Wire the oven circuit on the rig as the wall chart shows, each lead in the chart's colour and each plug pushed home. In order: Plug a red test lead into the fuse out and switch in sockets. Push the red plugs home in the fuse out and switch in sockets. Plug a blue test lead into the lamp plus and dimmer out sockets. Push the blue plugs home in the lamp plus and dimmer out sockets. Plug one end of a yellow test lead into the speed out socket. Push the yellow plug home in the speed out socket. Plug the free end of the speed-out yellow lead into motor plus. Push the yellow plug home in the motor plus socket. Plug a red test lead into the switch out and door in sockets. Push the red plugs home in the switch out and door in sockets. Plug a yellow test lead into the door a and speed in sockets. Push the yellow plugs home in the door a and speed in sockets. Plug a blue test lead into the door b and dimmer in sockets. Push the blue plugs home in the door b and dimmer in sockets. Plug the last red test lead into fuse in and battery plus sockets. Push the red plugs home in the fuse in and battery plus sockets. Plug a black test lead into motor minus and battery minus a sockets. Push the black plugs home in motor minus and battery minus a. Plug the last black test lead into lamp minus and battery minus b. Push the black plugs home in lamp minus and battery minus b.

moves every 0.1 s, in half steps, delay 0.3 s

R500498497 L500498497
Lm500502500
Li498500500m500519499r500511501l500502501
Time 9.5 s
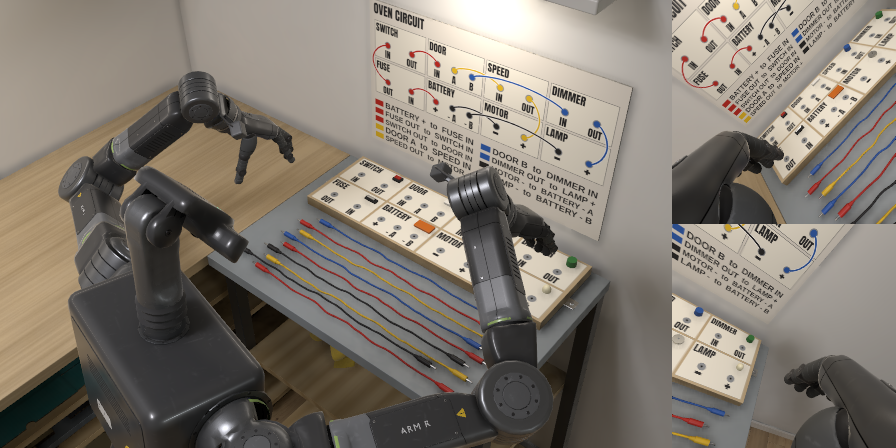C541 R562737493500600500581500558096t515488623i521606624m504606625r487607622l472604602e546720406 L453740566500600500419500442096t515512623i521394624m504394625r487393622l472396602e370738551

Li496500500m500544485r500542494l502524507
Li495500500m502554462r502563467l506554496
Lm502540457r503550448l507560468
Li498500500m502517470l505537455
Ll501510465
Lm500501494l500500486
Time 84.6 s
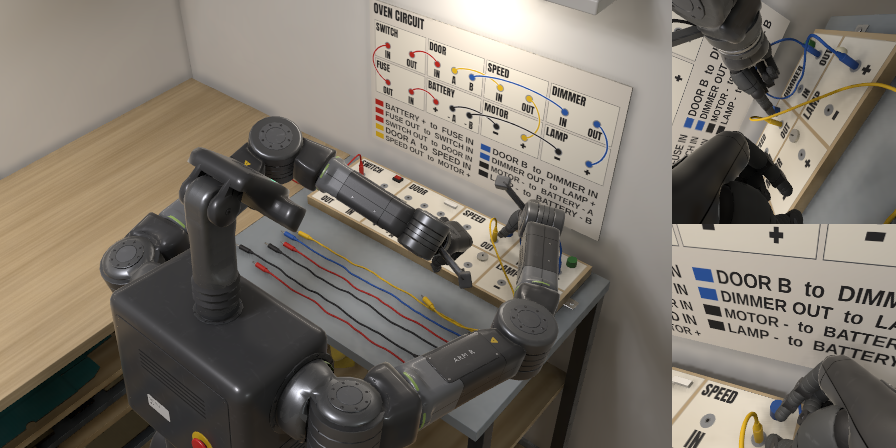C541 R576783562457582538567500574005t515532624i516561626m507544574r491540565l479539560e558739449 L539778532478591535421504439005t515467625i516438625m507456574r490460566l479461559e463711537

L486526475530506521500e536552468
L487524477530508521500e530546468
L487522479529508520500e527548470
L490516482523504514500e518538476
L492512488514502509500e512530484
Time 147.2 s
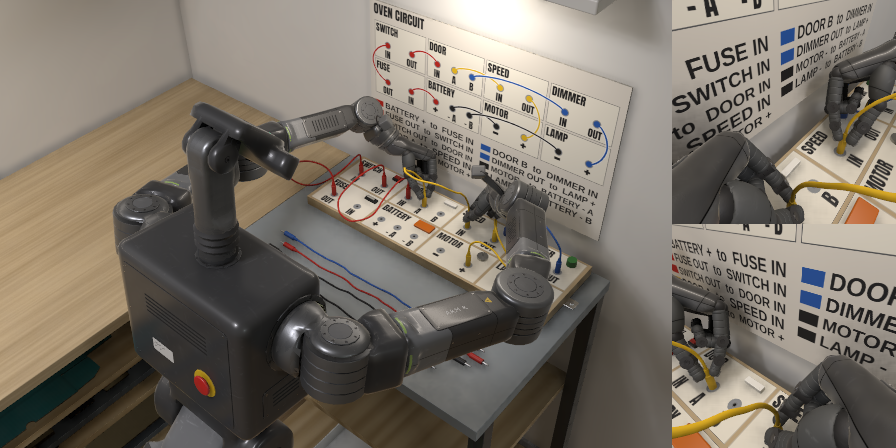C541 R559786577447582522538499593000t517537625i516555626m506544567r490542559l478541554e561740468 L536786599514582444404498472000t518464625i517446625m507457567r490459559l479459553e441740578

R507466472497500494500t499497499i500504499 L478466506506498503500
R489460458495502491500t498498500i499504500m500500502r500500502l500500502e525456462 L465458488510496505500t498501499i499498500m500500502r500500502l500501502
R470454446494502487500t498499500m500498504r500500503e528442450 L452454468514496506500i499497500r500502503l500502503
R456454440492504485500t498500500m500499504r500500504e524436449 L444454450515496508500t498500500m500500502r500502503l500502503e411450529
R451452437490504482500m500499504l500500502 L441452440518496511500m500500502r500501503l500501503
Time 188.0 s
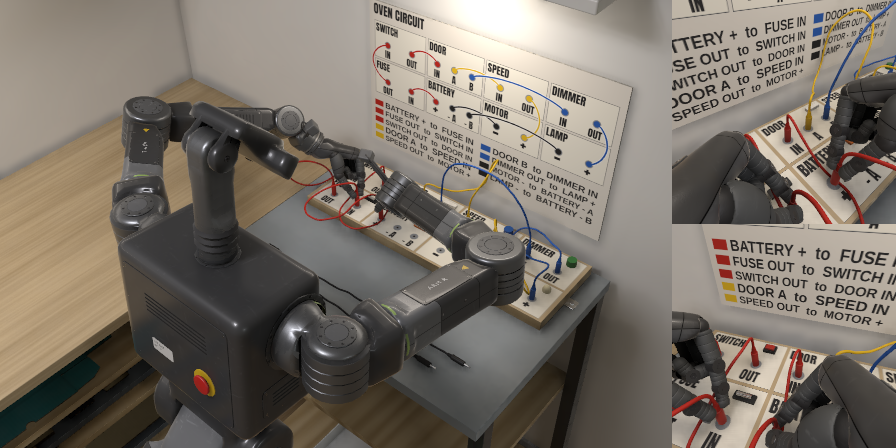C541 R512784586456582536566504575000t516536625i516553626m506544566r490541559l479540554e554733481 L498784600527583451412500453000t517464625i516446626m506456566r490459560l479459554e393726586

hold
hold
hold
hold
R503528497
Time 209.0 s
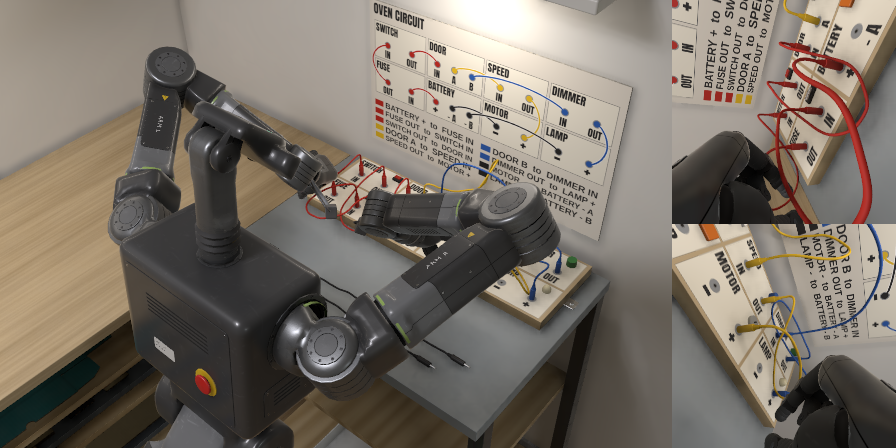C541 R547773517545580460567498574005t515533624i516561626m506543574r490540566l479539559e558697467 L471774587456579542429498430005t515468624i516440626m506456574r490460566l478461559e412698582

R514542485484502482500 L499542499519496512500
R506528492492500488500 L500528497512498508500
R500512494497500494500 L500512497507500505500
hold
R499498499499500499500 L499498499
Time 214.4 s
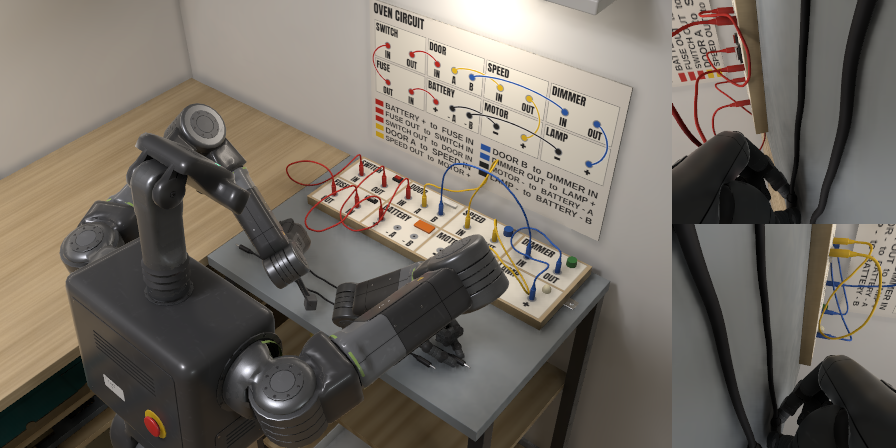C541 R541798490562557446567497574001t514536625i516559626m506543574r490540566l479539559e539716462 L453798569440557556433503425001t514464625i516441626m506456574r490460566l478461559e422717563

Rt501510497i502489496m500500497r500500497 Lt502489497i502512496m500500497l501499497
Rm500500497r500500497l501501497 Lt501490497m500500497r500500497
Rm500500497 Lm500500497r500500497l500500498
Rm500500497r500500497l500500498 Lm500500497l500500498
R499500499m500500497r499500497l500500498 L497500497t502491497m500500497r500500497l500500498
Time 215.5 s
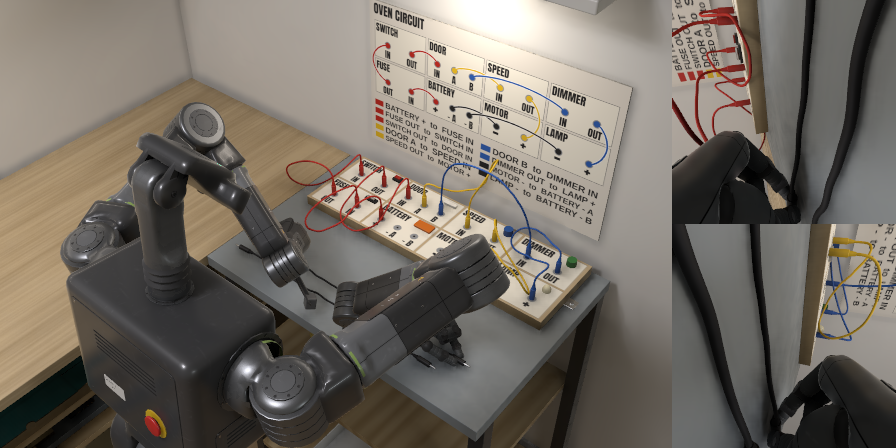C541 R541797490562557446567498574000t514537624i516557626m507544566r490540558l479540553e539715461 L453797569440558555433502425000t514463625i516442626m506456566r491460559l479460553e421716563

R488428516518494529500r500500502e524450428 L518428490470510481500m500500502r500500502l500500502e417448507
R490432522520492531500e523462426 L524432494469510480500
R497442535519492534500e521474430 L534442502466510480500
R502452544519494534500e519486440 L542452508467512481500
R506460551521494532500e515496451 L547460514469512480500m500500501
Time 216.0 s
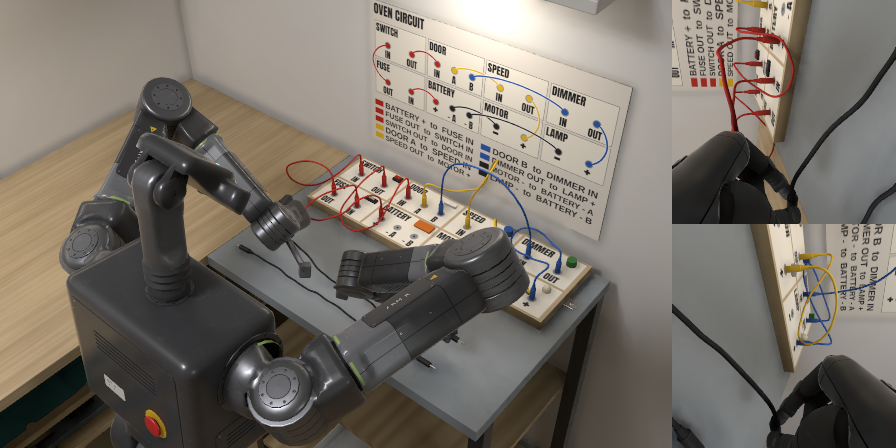C541 R538782494551574456564501577000t514536625i516557626m507544567r490542559l478540554e544702448 L456782566451574546429497430000t514463624i516442626m507456566r490459559l478459553e407703564

R508460554521494532500 L553462517467510478500
R508464554521492532500 L553464517467510478500
R510462556521492532500 L553464517469510480500t501492498i501508497
R510464556521492532500 L552464516469512480500i501509497m500500499
R508466554520494531500t502508498m500500501r500500501 L553466517467512478500i501508498r500499499l501500499
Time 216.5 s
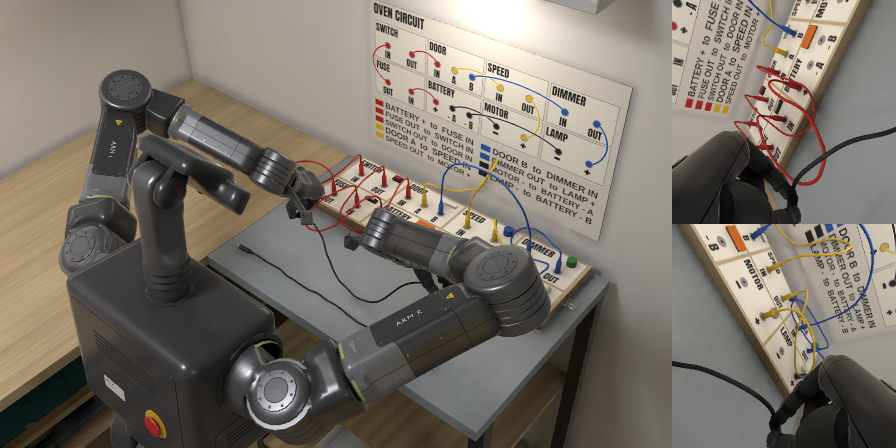C541 R537770506529592473558505581000t514536625i516557626m507544567r490542559l478540554e548698434 L468771568469592526421491439000t514463624i516442626m507456567r490459560l478459554e392700565

R508468554520494531500i501493498 L553468517467510478500t501493498i500506498l501500500
R507472556521492532500m500500499r500500499 L553472517467510478500i501507498e510516505
R505480557521492532500t501506498i501494498m500500499r500500499 L555480513469510480500m500500501r500500501
R502490560521494532500t501507498i501493498 L559488512469510480500
R499500562521494532500i501492498 L562500509469510480500
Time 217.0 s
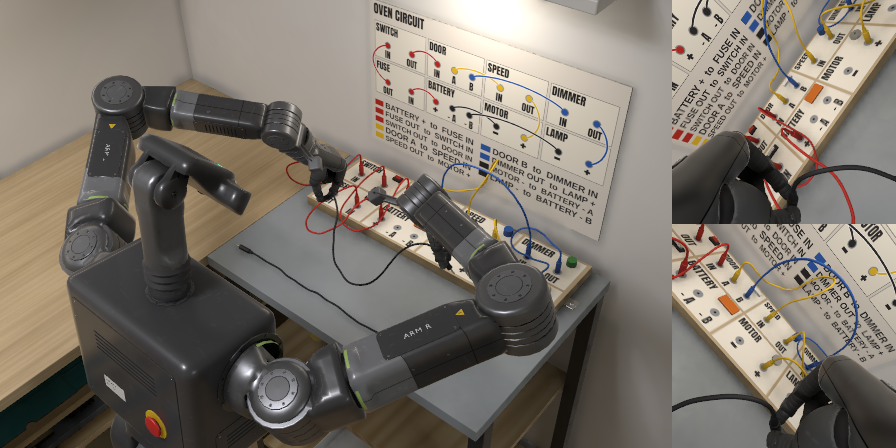C541 R539762522502600491551506586000t515536625i516557626m507544568r490542560l478540554e551702430 L483762572488599500414489450000t514463625i516442626m507456567r490458559l479459554e389704566

R499504565521494532500t501509497m500500499 L563504508467510478500
R499506565521492532500t502510497i502490497r500501499l500501499 L565508506467510478500
R499510562520492531500m500500498r500501498l500501498 L563510508470510479500
R505522560520494528500i502489496m500500498r500501498e494552538 L560522510473510481500
R511538557517496525500m500501498r499501498l500501498 L554536516475508484500t501492498i501508498
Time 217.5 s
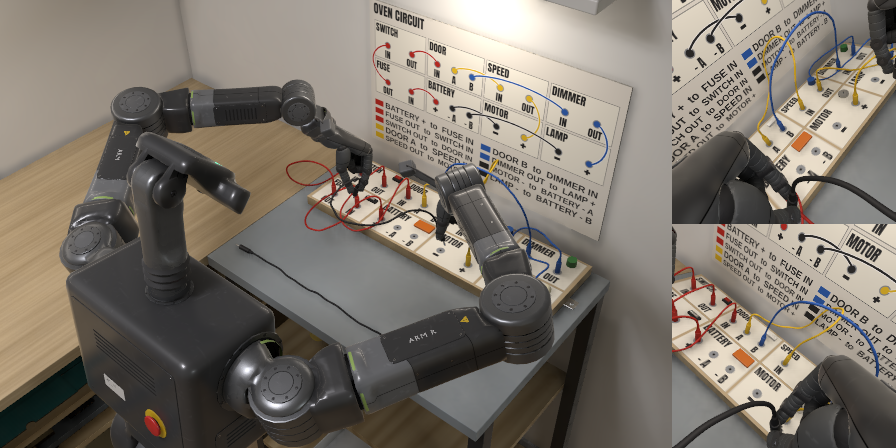C541 R539760538474596508544505590000t514536625i516557626m507544567r490542559l478540554e552711434 L499760574504596472408492461000t514463625i516442626m507456567r490458560l479459554e397712568

R518556551513498521500m500501498 L547556522480506486500i501509498m500500499r500500499
R520572541511498515500 L540570526485504489500i501508498
R518572527508498509500 L527572521492504494500t502491498i502509497l500500499
R512562516 L515562514496502496500t502490497m500500499r500500499
R505542506501500501500 L505542506t502489497i502510497m500500498r500499498l500500498
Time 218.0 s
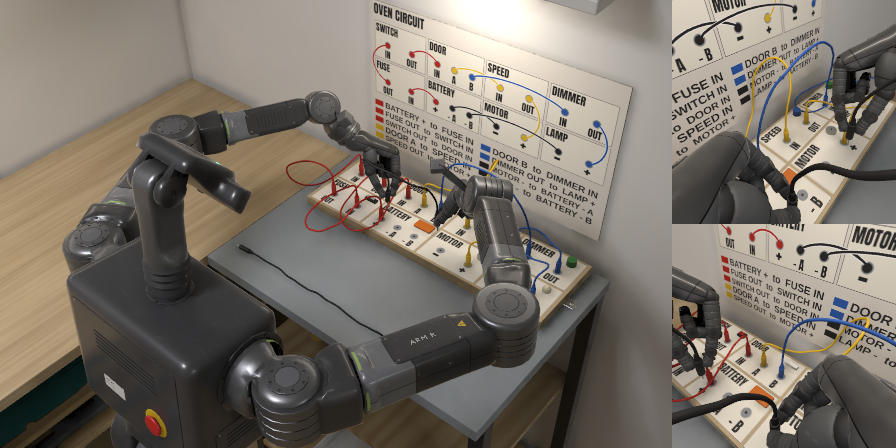C541 R540768555451585519538501592000t515536625i516557626m507545564r490543557l478542551e550726444 L515768577514585449405498470000t514463625i516442626m507456567r490458560l479459554e412728566

R500526500t501509497i501492497 L500524500t502489496i501510496m500500497l500499498e513510494
Rt501506498i500494498m500499501r500499501l501499501 L499508499t501492497i500508497m500500498
Rm500499503r500499502l501499502 L497502497t501494498i500506498m500500501l500500501
R499498499i501494499m500499503r500499502l501499503 Lm500500502r500501502
Rm500499503r500499502 Lm500500503l501501502
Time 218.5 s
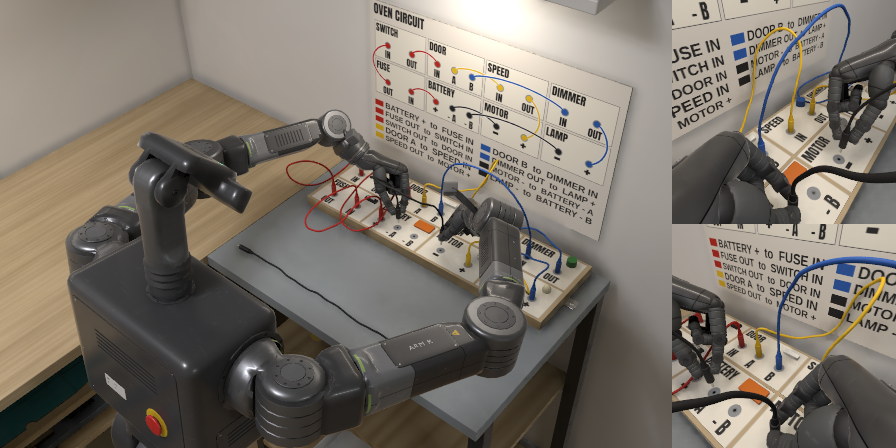C541 R543782559447582521537500593000t515536625i516557626m507545563r489543556l478542551e547737449 L519782581516582445404500472000t514463625i517443626m507456565r490458558l478459552e421737563

hold
hold
hold
R496496498
L497496497
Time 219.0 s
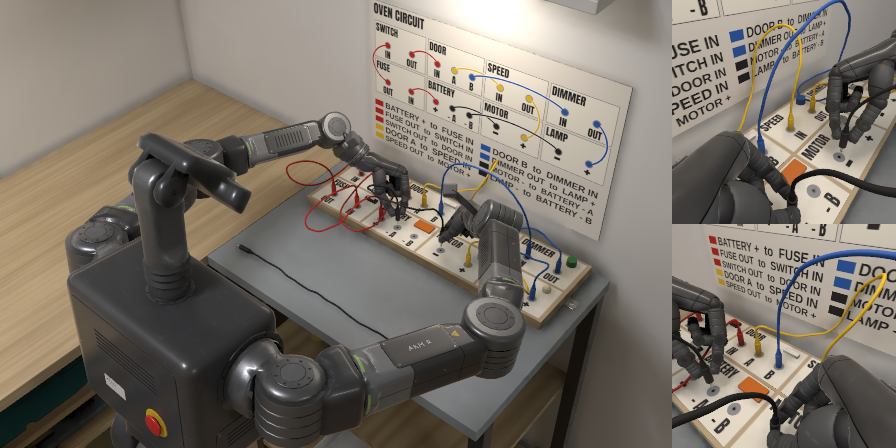C541 R543782559447582521537500593000t515536624i516558627m507544567r490542559l479541554e547738449 L519782581516582445404500472000t514463625i516442626m507456567r490458559l479459554e421737563

hold
hold
hold
R497502497501500499500t502507498i501492497 L499500499t501492498i501508498
R497506497504500496500t502508498 L499504499500500503500t502491498
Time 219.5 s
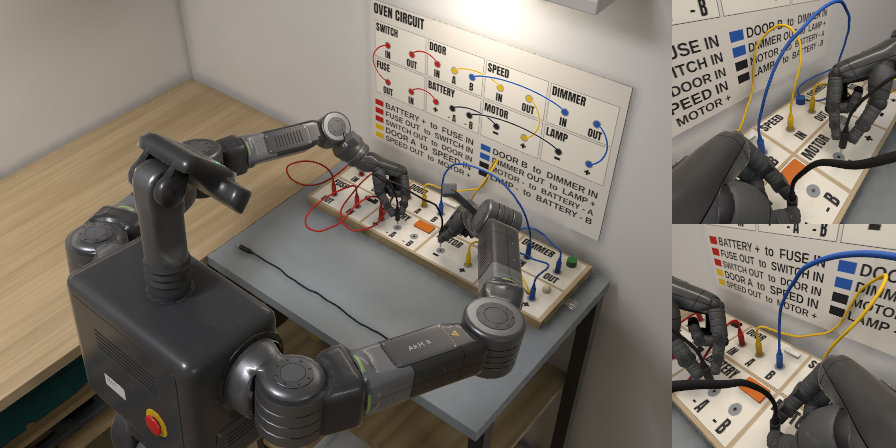C541 R543782559447582521537500593000t515536624i516558627m507544567r490541560l479541554e547737449 L519782581516582445404500472000t514463625i516442626m507456567r490458560l479459554e421737563

R497510497504500496500i501492497m500501499r500500499l500500499 L500508497m500500499r499500499
R500508497503500497500t501508498 L500506497501500501500i502509497l500500499
R500508497r500501499 L499506499
R499504499501500499500m500500499 L496504498m500500499
R499504499 L497504497
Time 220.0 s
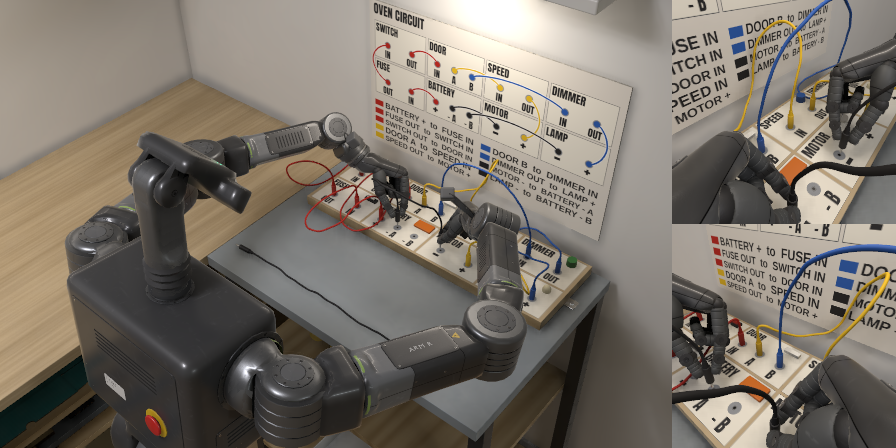C541 R543784559448583523537498593000t515536624i516557626m507544567r490541559l478541554e547738448 L519783581515582445404499472000t514463625i516442626m507456567r490458559l479459554e422737562

R499502499 L499502499
L499502499
hold
hold
hold
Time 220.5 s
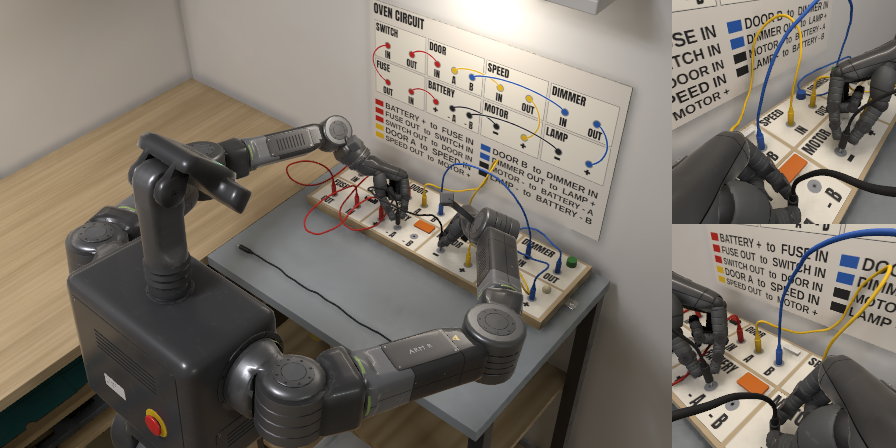C541 R543786559449583524537496593000t515536625i516557626m507544566r490542559l478541553e547740448 L519785581515582445404499472000t514463625i517443626m507456566r490459559l478459553e422738562

hold
hold
hold
R497502497 L497500497
R497504497 L497504497
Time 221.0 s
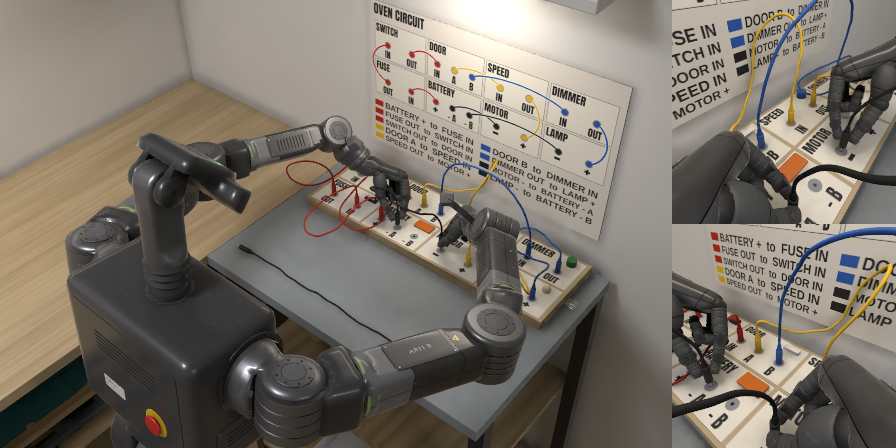C541 R543786559449583524537496593000t515536625i516557626m507544566r490542559l478541553e547740448 L519785581515582445404499472000t515463625i517443626m507456566r490459559l478459553e422738562

R499504499
R499504499t500509497 Lt501490497i501510497r500499499
Rt500511497i501491497m500500499r500500499l500500499 L500502497t501489496i501511496m500500499l500499499
Rt501512496i502489496m500500498r500500498 Lt501487496i501512496m500500498r500499498
R499504499t501513496i502487496r500501498l500501498 L499504499t501486495i502514495l500499499
R499506499t501514495i503486495m500500498 Lt502485495i503515495m500500498
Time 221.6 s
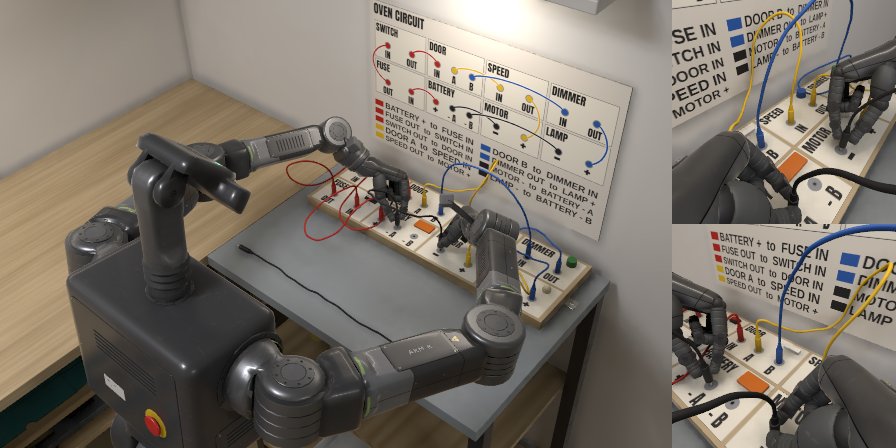C541 R543786559449583524537496593000t515536625i516557626m507544566r490542559l478541553e547740448 L519786581515582445404499472000t515463625i517443626m507456566r490458558l478459553e422739562

R499508499t501515495i503485495 L499506499t502483494i503516494r500499499l500500499
R499508499r500500499e500498503 L497508497
R499508499 L497508497
Lm500499500
hold
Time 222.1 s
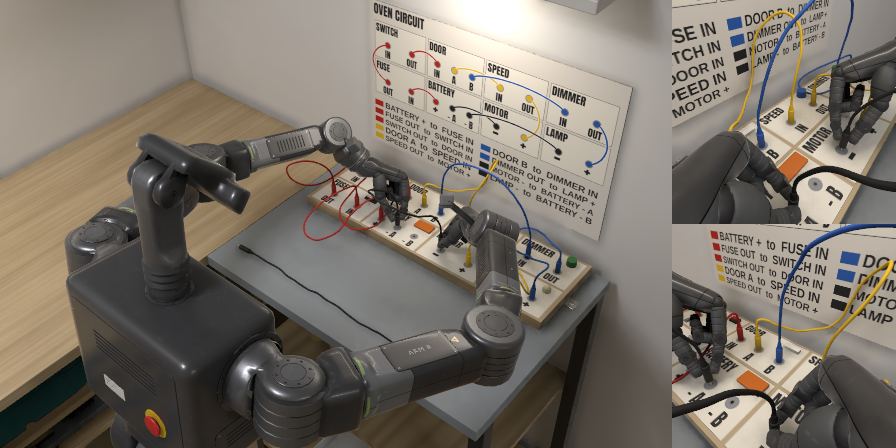C541 R543787559449583524537496593000t516537624i517557626m507545563r490543556l478542551e547741448 L519786581515582445404499472000t515463625i517443626m507455563r490457557l478458551e422739562

hold
hold
hold
hold
hold
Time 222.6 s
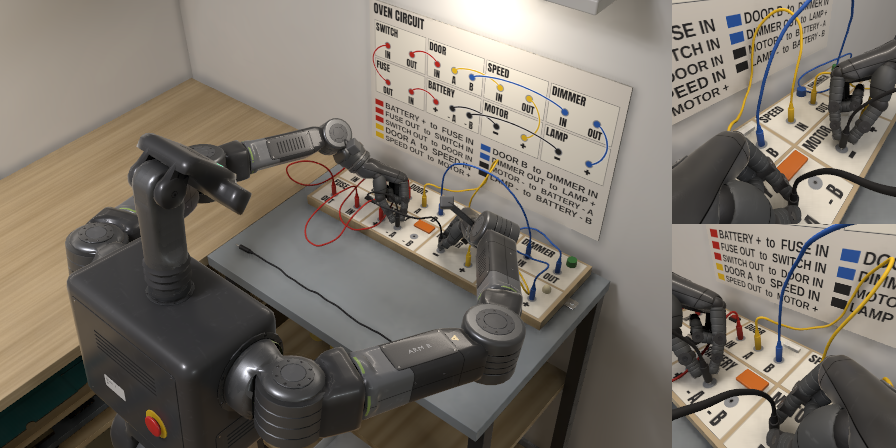C541 R543788559449583524537496593000t515537624i517557626m507545563r490543556l478542551e547740448 L519787581515582445404499472000t515463625i517443626m507455563r490457556l478458551e422739562

hold
hold
R497500497t500509497i500490496 L499500499t502484495i502515494
Rt500502499i500498499 Lt501490496i501510496m500500502r500502502l501500501
R499498499t500499500i500501500 L499498499t500499499i499501499m499501507r500501503l501503504
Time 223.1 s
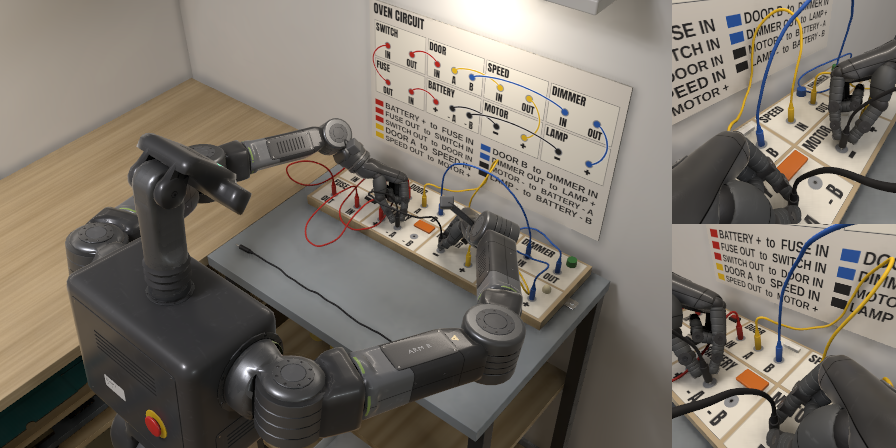C541 R543788559449583524537496593000t515537624i517557626m507545563r490543556l478542551e547740448 L519787581515582445404499472000t515463625i517443626m507455563r490457556l478458551e422739562

R499496499t500499500i501501500 L499496496t500504500i499496500r500502508l500501506
R497488500t500498500i500502500 L499488496t500504500m500501508r500502507l500501504
R496480498t500498500i500502500 L499482496t500504500i499497500r500501505
R494474500t500497500i500503500 L499476496l501500502
R494474500i500503500m500500501r500500501 L500478494t501500500r500500502
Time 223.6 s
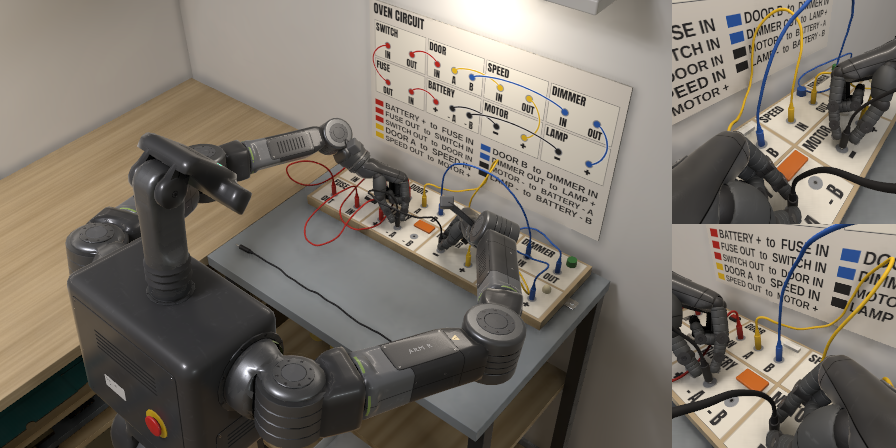C541 R543787559449583524537496593001t515535624i517559626m507545563r490543556l478542551e547740448 L519787581515582445404499472001t515465624i516441626m506456569r490459560l478461555e422739562

Rt500499500i499501500m500499505r500499502l500499501 L500484494r500500501
R499492499i499500499m500498507r500498506l501498505 Lt500499500i500501500l500500501
Ri499499499m500499507r500499504l501499504
Rm500499504l501499506
Rm499500502r500498503 Ll500501501
